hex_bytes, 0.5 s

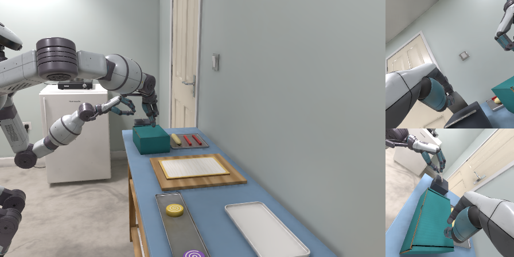R -180 385 1523, 21 97 8, 2 -8 100, 2, tips 22 42 153, 24 75 155, 9 54 93. L -338 395 1805, 85 46 25, -44 89 -14, 0, tips 22 -50 152, 30 -66 154, 6 -66 154. Base. Camera 531, 1 26 97, 100 -3 0

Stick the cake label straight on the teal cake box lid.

66F77C8458887B14DEF9A800800800800800800800800800A976957DA8067F07BCFFF800800800800800800800800800800800800
